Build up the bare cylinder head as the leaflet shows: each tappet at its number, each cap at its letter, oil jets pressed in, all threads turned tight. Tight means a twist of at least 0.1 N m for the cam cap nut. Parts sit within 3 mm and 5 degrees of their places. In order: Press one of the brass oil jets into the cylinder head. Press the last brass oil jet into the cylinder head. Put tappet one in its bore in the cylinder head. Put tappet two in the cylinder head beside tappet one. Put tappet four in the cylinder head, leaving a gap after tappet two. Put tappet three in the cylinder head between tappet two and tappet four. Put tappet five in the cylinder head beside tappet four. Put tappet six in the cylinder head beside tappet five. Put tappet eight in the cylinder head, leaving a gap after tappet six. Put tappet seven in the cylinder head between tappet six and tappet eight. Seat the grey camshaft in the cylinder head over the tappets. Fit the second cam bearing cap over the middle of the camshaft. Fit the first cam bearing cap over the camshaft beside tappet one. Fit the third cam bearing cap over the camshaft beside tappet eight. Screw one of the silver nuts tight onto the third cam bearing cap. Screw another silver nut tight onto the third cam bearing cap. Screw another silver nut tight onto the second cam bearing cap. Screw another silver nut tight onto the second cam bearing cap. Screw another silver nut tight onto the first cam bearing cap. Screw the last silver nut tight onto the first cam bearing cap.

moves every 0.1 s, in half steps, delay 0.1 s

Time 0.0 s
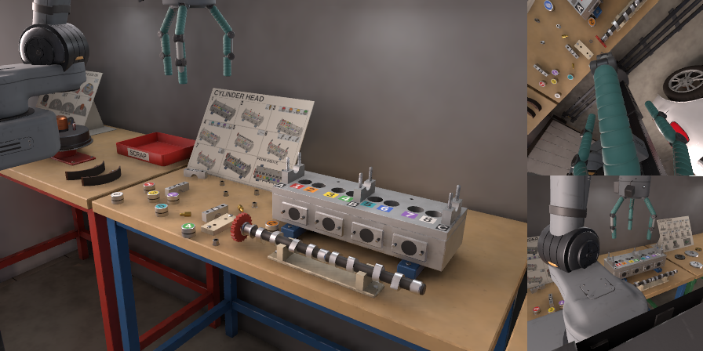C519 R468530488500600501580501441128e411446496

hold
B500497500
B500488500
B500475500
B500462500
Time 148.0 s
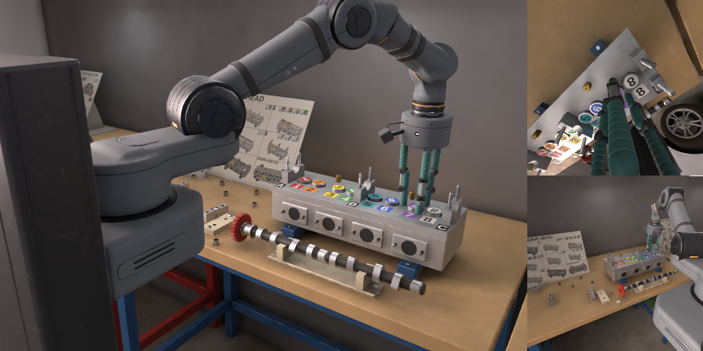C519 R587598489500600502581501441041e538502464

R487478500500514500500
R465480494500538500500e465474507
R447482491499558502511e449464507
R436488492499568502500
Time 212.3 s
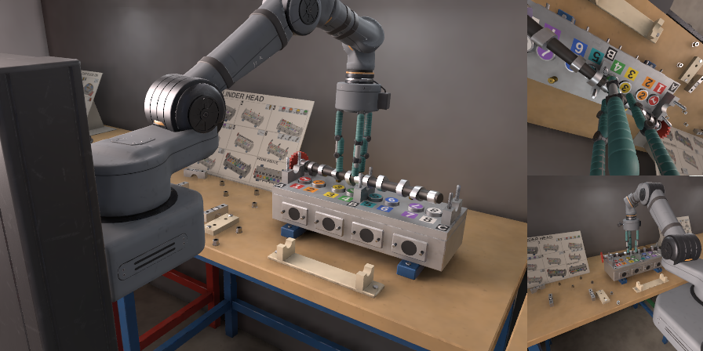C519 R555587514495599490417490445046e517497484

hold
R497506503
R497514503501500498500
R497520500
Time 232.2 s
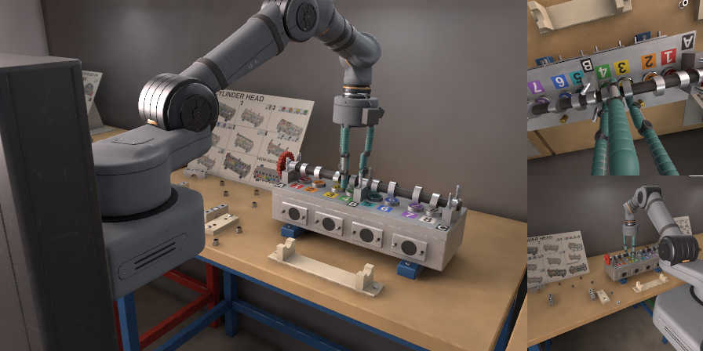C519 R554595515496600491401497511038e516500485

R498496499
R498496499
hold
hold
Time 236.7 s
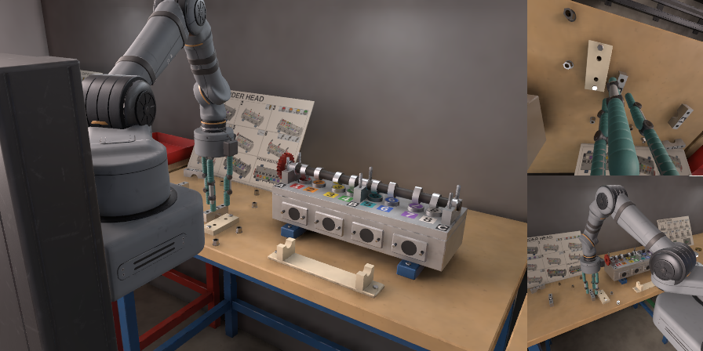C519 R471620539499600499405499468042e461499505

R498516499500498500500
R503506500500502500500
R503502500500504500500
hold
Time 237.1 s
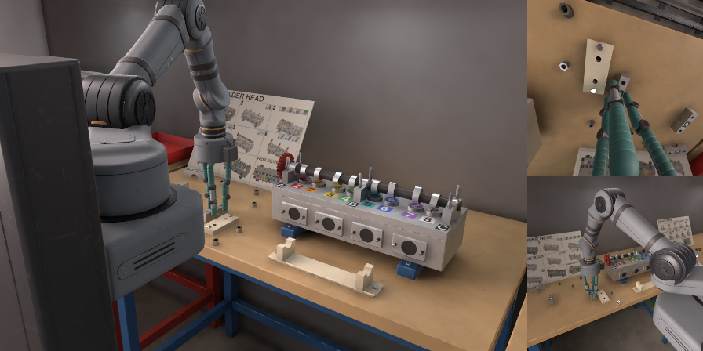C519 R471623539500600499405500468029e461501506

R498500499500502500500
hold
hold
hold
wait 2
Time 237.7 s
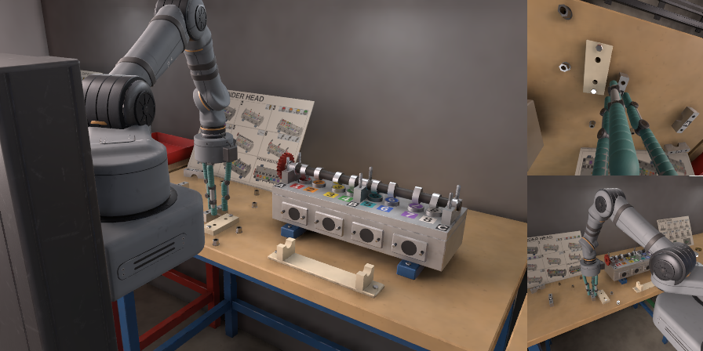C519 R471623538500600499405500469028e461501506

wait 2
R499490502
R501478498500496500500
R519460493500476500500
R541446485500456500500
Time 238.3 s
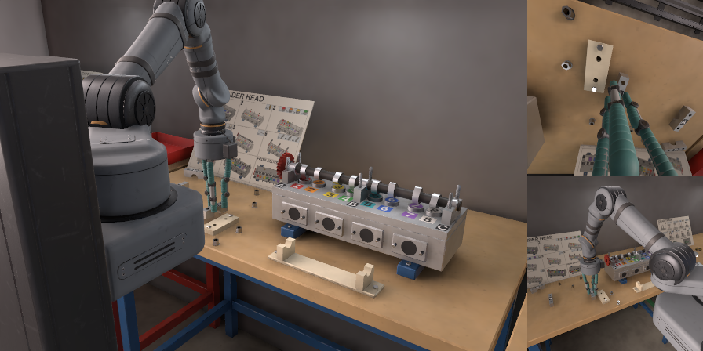C519 R471620538500600499406500465028e460500505

R555440481500442500500
R561442478499434502500
R561444478499430502500
R562446479499428502500
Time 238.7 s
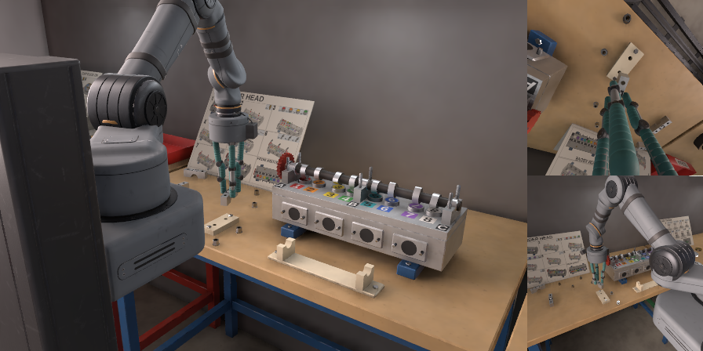C519 R483607534500600500431500428028e467490499

R564446478500428500500
R562444477500430500500
R561444478499430502500
R561446478499430502500
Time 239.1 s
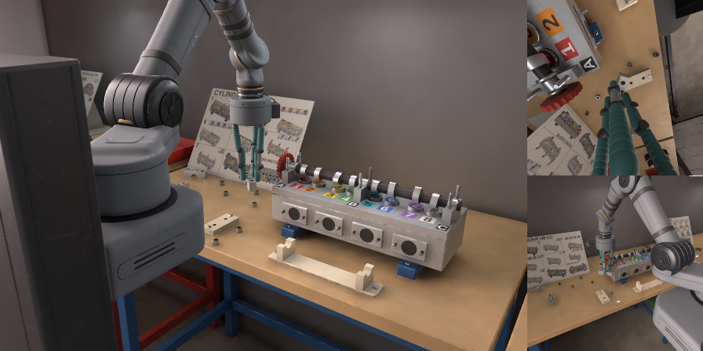C519 R496595530500600500477500403028e476483491

R562446479500428500500
R564444478500428500500
R561446478500430500500
R562446479500430500500
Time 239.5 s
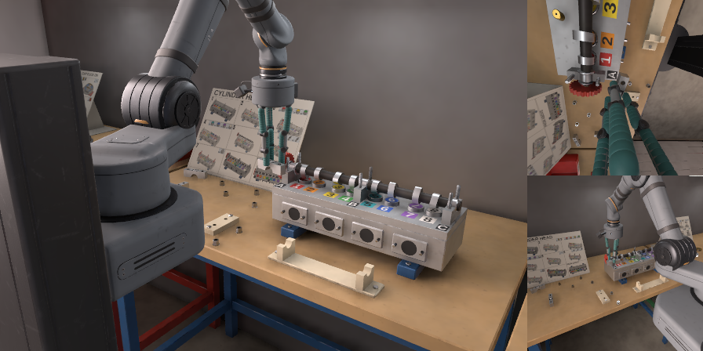C519 R510583525499600501530501405028e483478483

R564448478499430502500
R564450478499430502500
R566464475500428500500
R572478474500428500500
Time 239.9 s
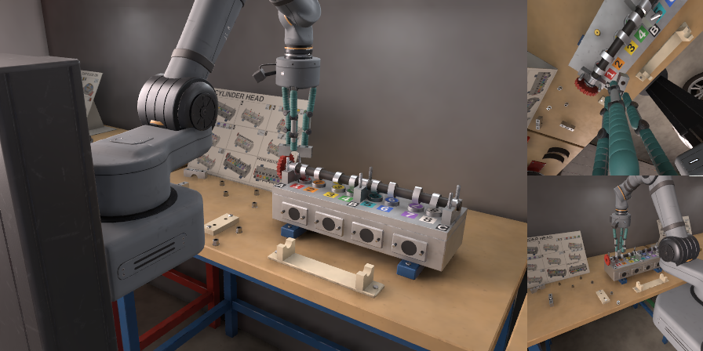C519 R524572521499600500575501433028e492476477

R576494473500430500500
R579506473500430500500
R582510472500430500500
R582508472500430500500
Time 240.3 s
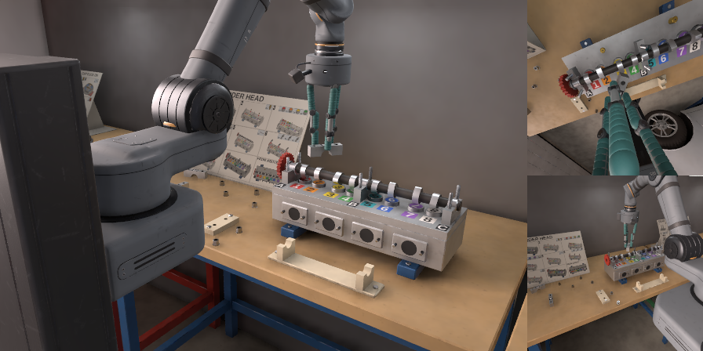C519 R540571515498600500598502481028e503478473

R580508471501430498500
R576512473503434500500
R558518481501448498500
R539524488501466498500
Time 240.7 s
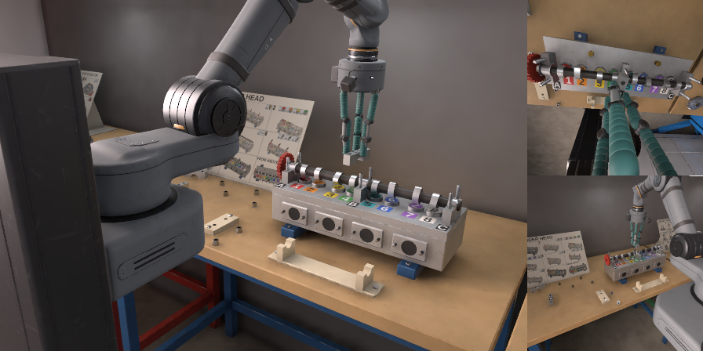C519 R557574509498600500595502530028e516483470

R517516496501482498500
hold
hold
hold
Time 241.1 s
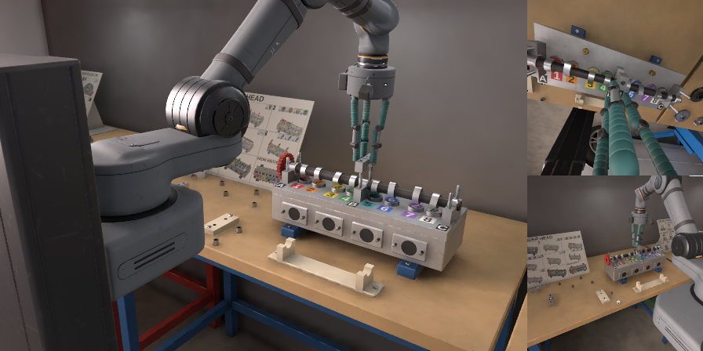C519 R561576508498600501591501541028e520485470

hold
R500502497
hold
R501502496498502499500
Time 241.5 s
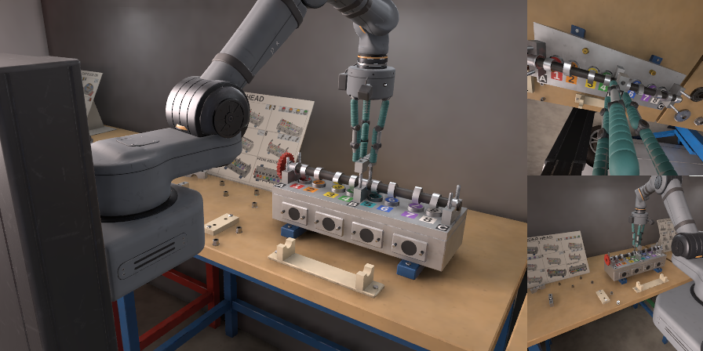C519 R560577508498600501591501541028e520485470

R501504496
R500508497
R498510499
R500510500
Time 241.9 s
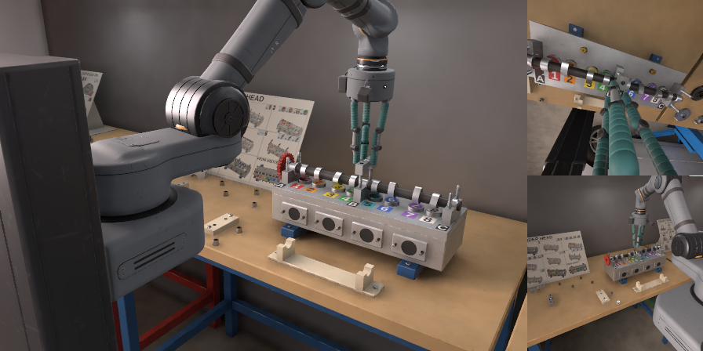C519 R561578507499600500592501540028e520485470

R500510500
R500510500
R498510499
R500510500
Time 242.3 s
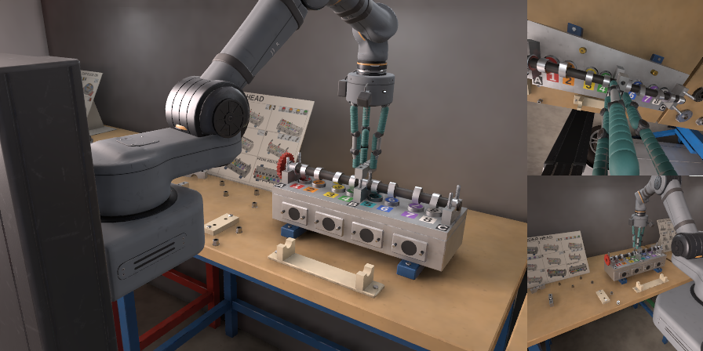C519 R561580507499600500592501540028e521486470

R500508500
R500510500
R500510500
R500510500
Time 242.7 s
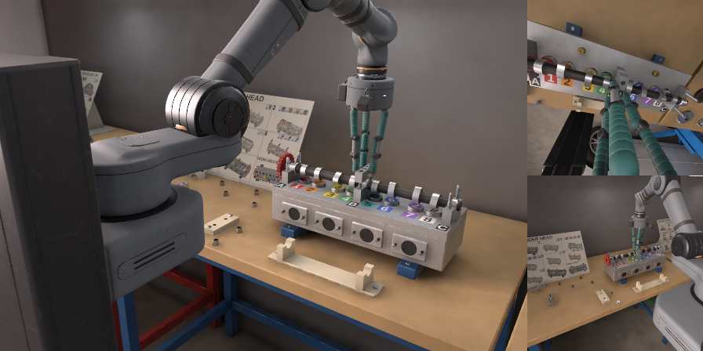C519 R561583507499600500592501540028e521487470

R498510499
R498510499
R500508500
R500508500
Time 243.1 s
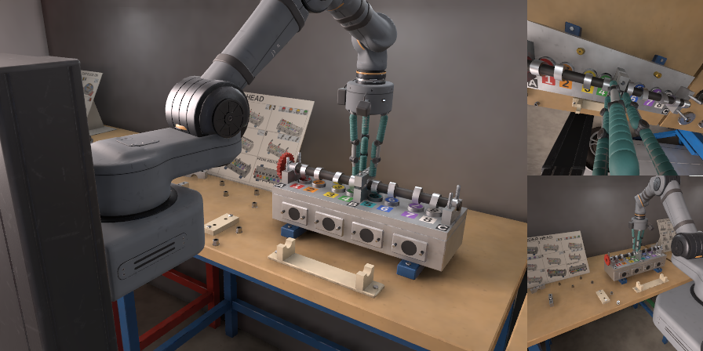C519 R561585507499600500592501540028e521487471

R500510500
R500508500
hold
R498502499
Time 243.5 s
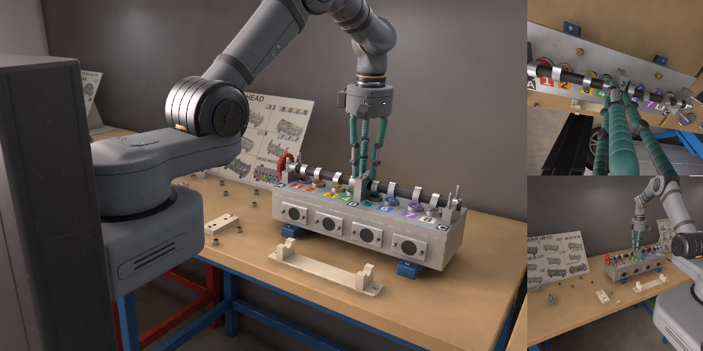C519 R561586507499600500592501540028e522488471

hold
hold
R500500500
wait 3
R500500500500500500510
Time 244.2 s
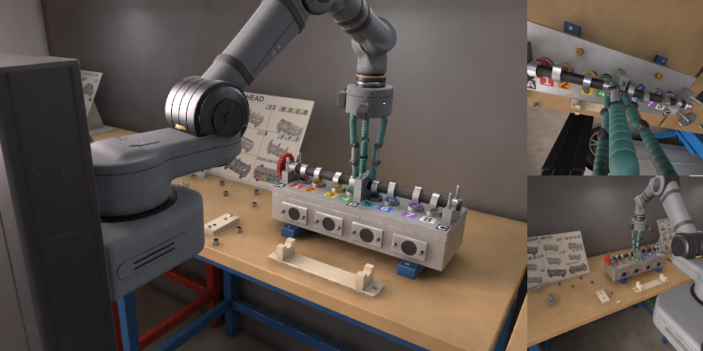C519 R561586507499600500592501540028e522488471

R500500500500500500508
R498502499
hold
hold
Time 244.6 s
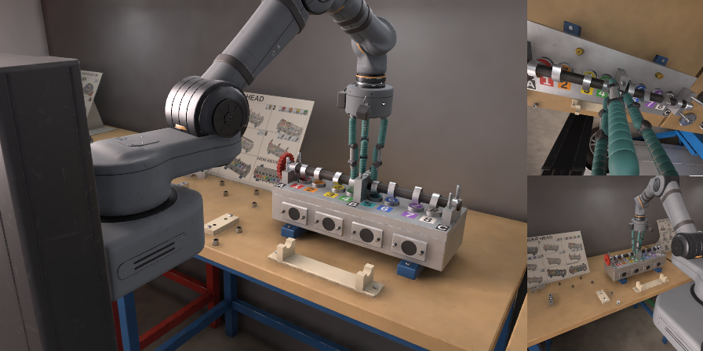C519 R561587507499600500592501540036e522488471

R500498500
R500492500
R500480500
R487470510
R451464529
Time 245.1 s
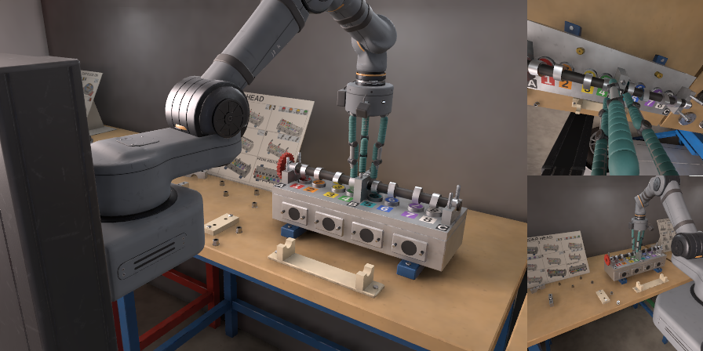C519 R561585507499600500592501540036e521487471

R415470551500500500504
R393480564
R388486567
R389490566
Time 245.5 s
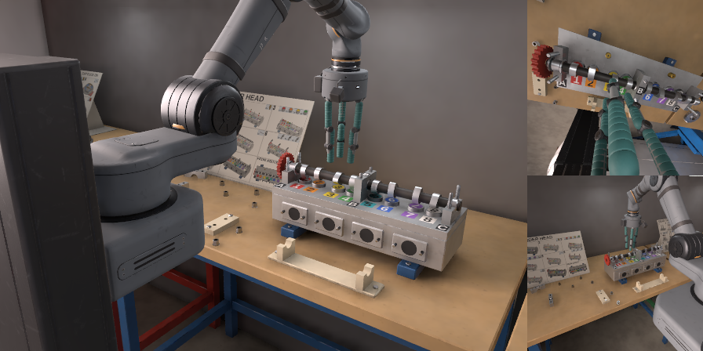C519 R545578517499600501592500540040e510482474

R389492566
R388496567
R385502570
R385506570
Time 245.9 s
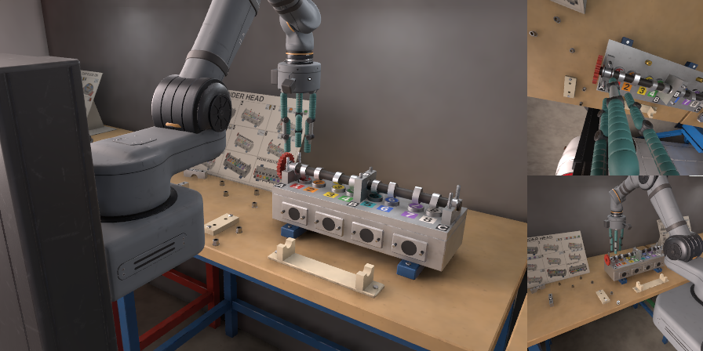C519 R520577531499600500592501540040e496480482

R388508567
R389508566
R385508567500500503500
R383508569
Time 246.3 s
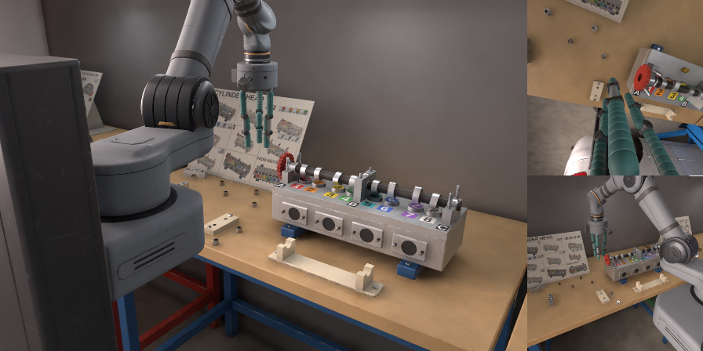C519 R496578545499600499592501540040e482483492

R386508569
R388508567
R397508559
R419506549
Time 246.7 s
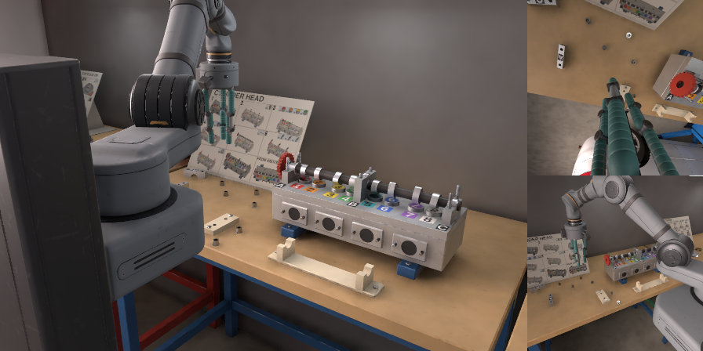C519 R470580559498600499592502540040e467492503

R447504534
R479502516
hold
hold
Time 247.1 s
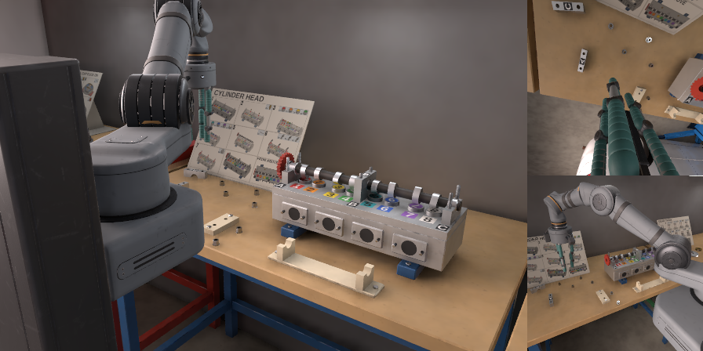C519 R458581567499600499592502540040e459499509

hold
B500503500
B500513500
B500529500
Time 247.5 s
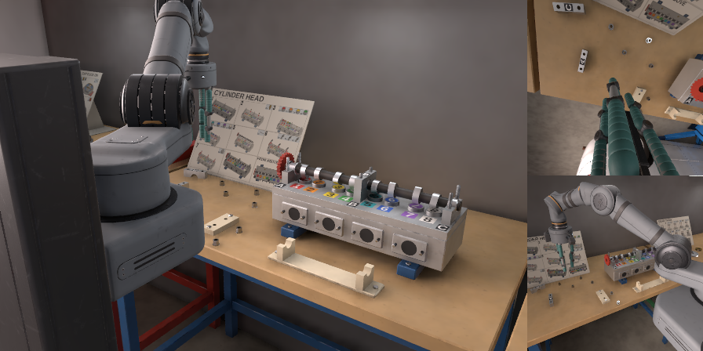C519 R458581567498600499592502540040e459499509

B500543500
B499549500
B499546500
B500535500
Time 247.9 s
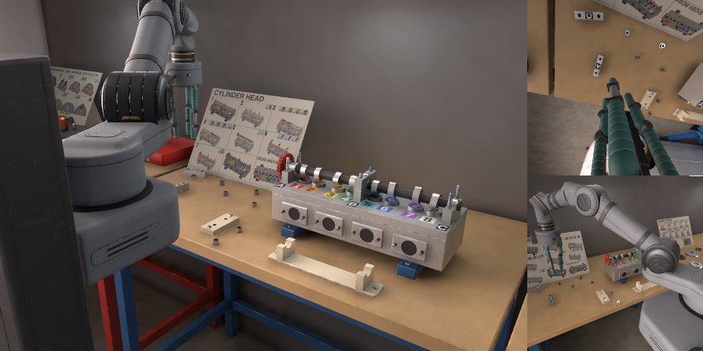C519 R444581577498600499592502540040e446499518

B501518499
hold
hold
hold
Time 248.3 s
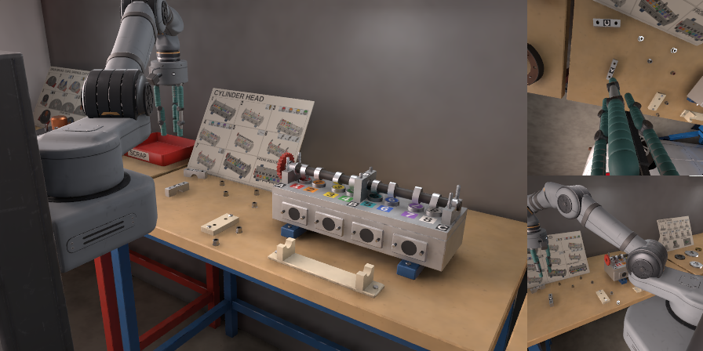C519 R437581583499600499592502540040e438499525

hold
hold
hold
hold
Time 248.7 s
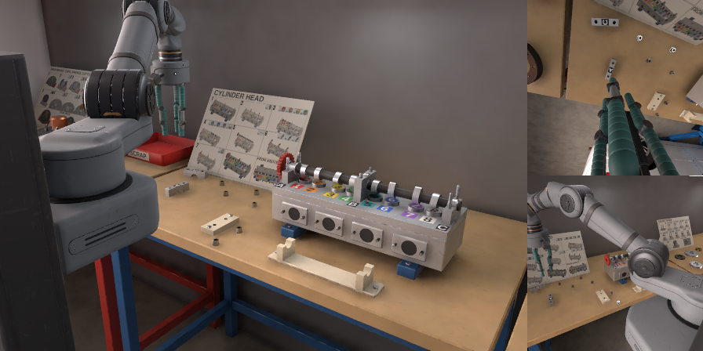C519 R437581582498600499592502540040e439499524

hold
hold
R497500503500498500540
R485500511500486500540
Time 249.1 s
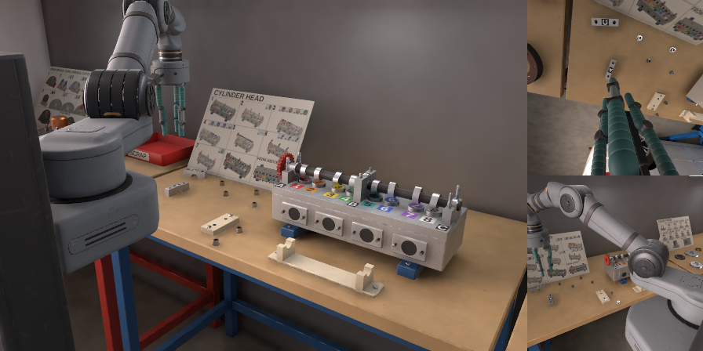C519 R437581582498600499592502540040e439499524

R473506519500470500540
R473534522500452500540
R479566519500438500540
R487586512502432501540
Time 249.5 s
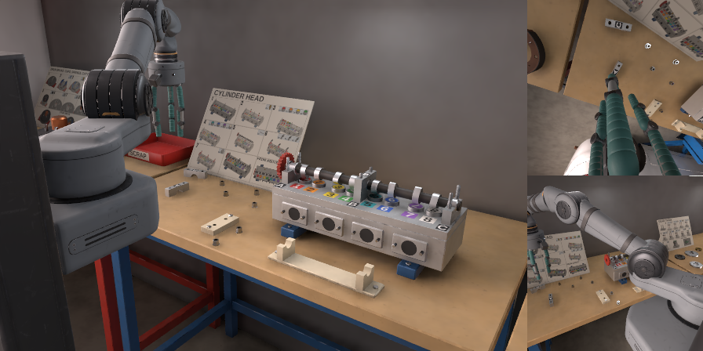C519 R433584585498600499581502558061e436505527

R495592509502432501537
R499596504502432501500
R499596504502436501500
R497580503502452501500
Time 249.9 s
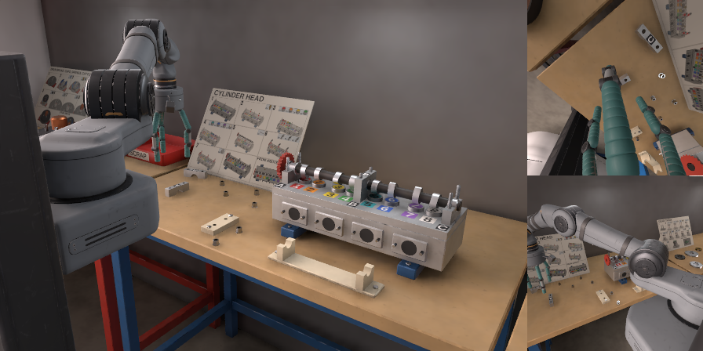C519 R431603587498600498542503591096e435516531

R499558502503470500500
R502530501503486500500
R502508501
hold
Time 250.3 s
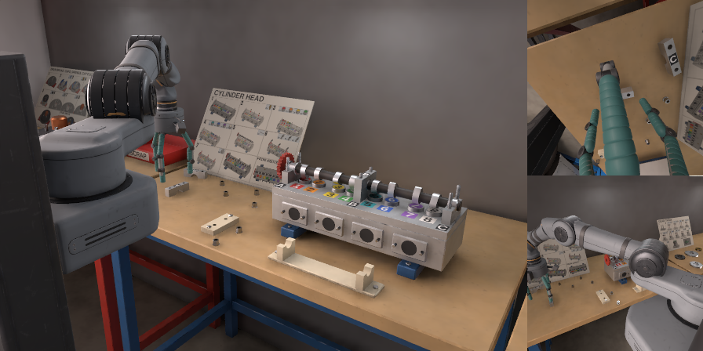C519 R431617587498600498517502599106e435523533

hold
R499516502
R499530502501498498500
R499536502501496498500
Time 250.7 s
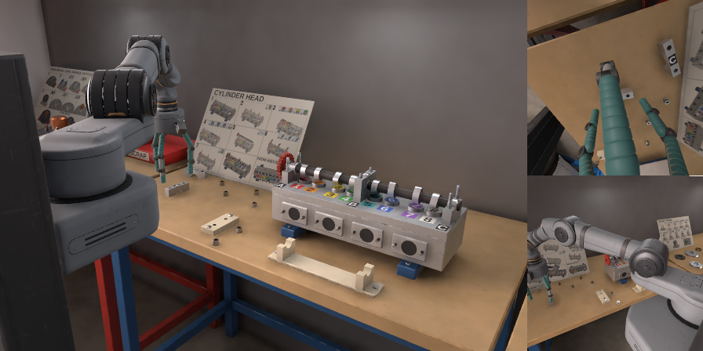C519 R431618587498600499517501599106e436524533

R500530500500496500476
R500516500502500501500
R500506500
R502500501500504500500
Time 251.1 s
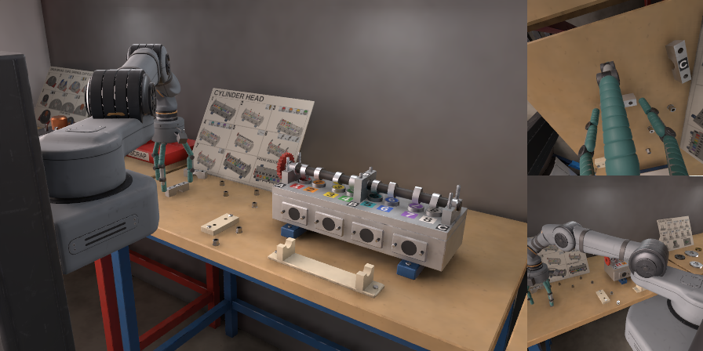C519 R431624587498600499515501599101e435528533

hold
hold
R500492500
R504480498500504500500
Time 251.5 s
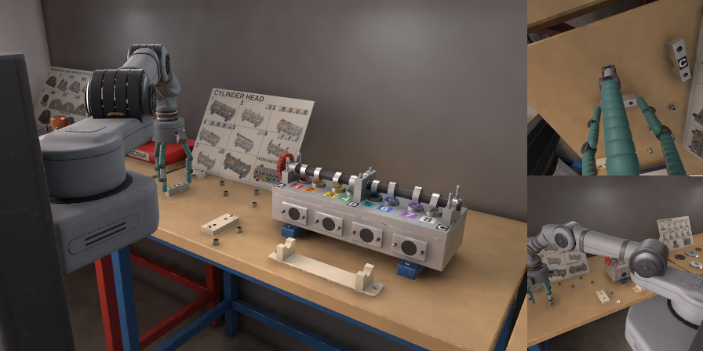C519 R431624587499600499517501599093e435528533

R526462485500524500500
R550454469500546500500
R569450459500562500500
R576454454497570500500
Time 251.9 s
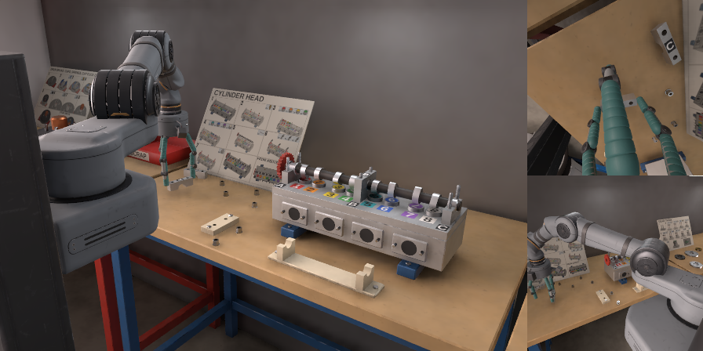C519 R436617585499600500534500594093e439518531

R576456454497572500500
R577458453498572499500
R577458453498572499500
R578456451497574500500
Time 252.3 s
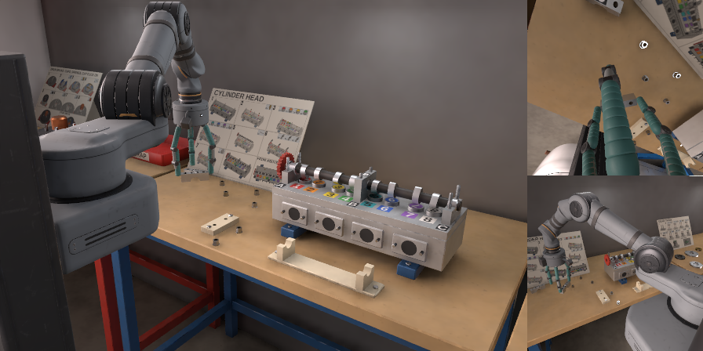C519 R453607575499600501578500563093e451503524

R579456454497572500500
R577458456498572499500
R577458456498572499500
R577456453498572499500
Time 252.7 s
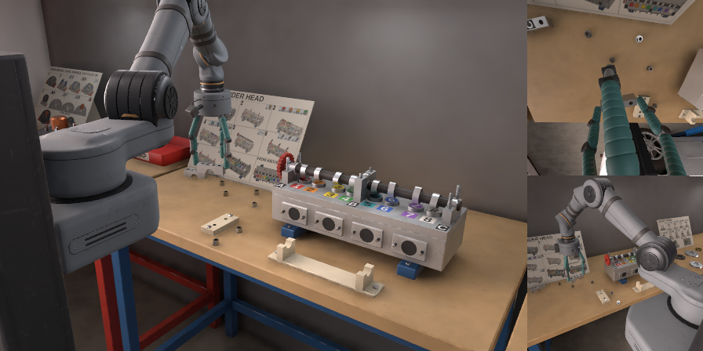C519 R470598565499600501599500513093e461493516

R577458453499572502500
R579458454500572500500
R579460454500572500500
R579460454498572499500
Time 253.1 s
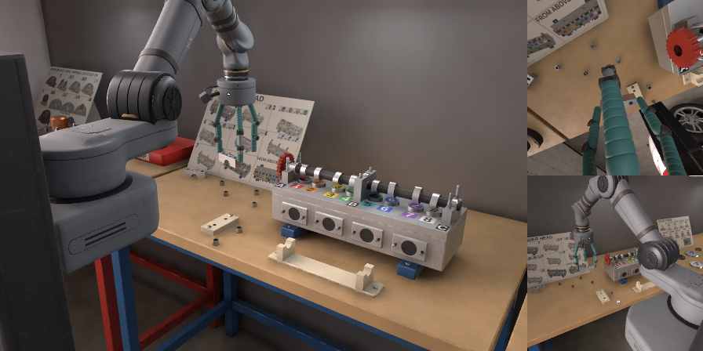C519 R487589556500600501591501459093e470486507

R577460453497572500500
R579462454500572500500
R581464454500572500500
R580468453500570500500
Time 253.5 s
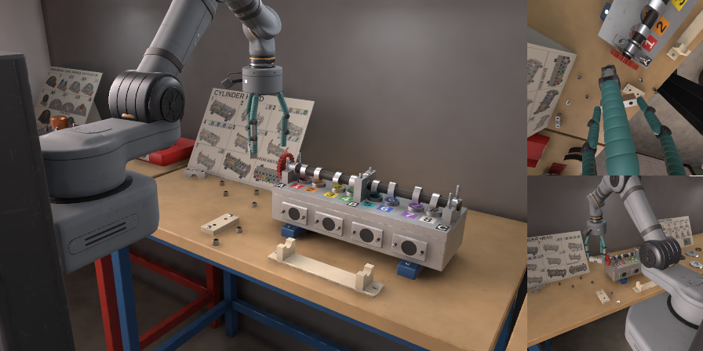C519 R504580546500600500556501417093e477482499

R580476453498570499500
R579488454500568500500
R562506464500552500500
R542518475500534500500
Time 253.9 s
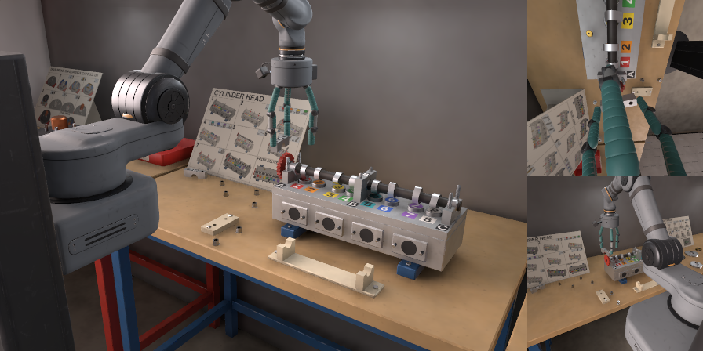C519 R521575536499600500505500400093e486482493

R519514490498516499500
hold
hold
hold
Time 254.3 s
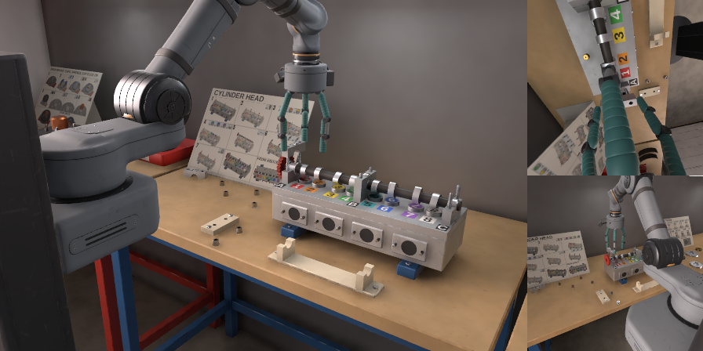C519 R527578533499600500489500401093e490484492

R500500500
R500504500503498500500
R500506500503496500500
R500508500
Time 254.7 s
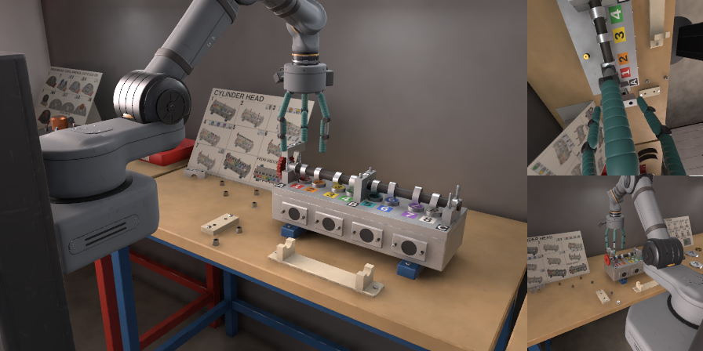C519 R527578533500600500490500401093e490484492

R500510500
R500510500
R500510500
R500510500
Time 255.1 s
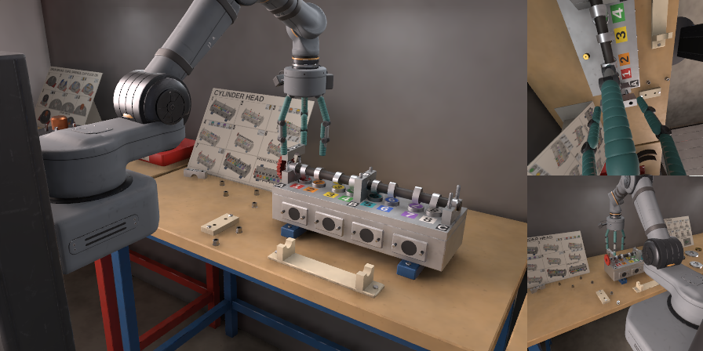C519 R527580532500600501491501400093e490484492

R500510500
R500510500
R500510500
R499510502
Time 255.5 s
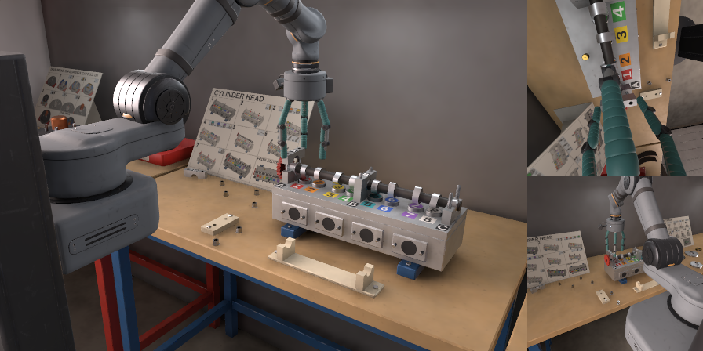C519 R527582532500600501491501400093e490485493

R499510502
R500510500
R498510499
R500510500501500498500
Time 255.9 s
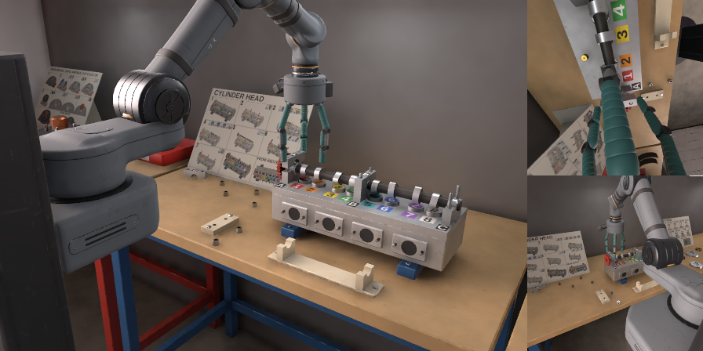C519 R527585533500600501491501400093e491486493

R500512500
R500500500500500500500
R499498502497500500500
hold
